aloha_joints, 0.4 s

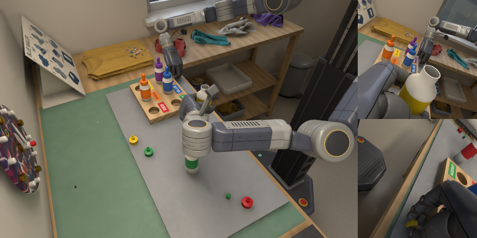R joints 79 64 -86 50 100 -95 -119, 373 -479 29, 0 1 -100, 0 100 1, 8, tips 15 33 125, 24 55 126, 6 57 126, -10 40 66, -21 39 60. L joints 6 65 -46 39 108 -99 -19, 483 -37 233, -82 -29 -50, -34 94 0, 18, tips 15 -28 124, 23 -59 125, 6 -63 125, -10 -43 56, -22 -42 51. Torso joints 630. Base. Camera 805 423 731, -31 -63 -71, -89 45 -1
[0.105, 1.136, -0.805, 0.675, 1.879, -1.730, -0.330, 0.19, 0.015, -0.028, 0.124, 0.023, -0.059, 0.125, 0.006, -0.063, 0.125, -0.010, -0.043, 0.056, -0.022, -0.042, 0.051, 1.370, 1.120, -1.498, 0.875, 1.752, -1.651, -2.084, 0.08, 0.015, 0.033, 0.125, 0.024, 0.055, 0.126, 0.006, 0.057, 0.126, -0.010, 0.040, 0.066, -0.021, 0.039, 0.060, 0.630, 0.000, 0.000, 0.000]

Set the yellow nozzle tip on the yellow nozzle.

[0.105, 1.134, -0.806, 0.674, 1.878, -1.729, -0.333, 0.03, 0.015, -0.037, 0.122, 0.023, -0.055, 0.124, 0.006, -0.057, 0.123, -0.010, -0.042, 0.056, -0.021, -0.041, 0.052, 1.382, 1.141, -1.516, 0.902, 1.778, -1.651, -2.067, 0.00, 0.016, 0.045, 0.122, 0.023, 0.052, 0.124, 0.006, 0.052, 0.124, -0.010, 0.040, 0.063, -0.020, 0.039, 0.057, 0.631, 0.000, 0.000, 0.000]
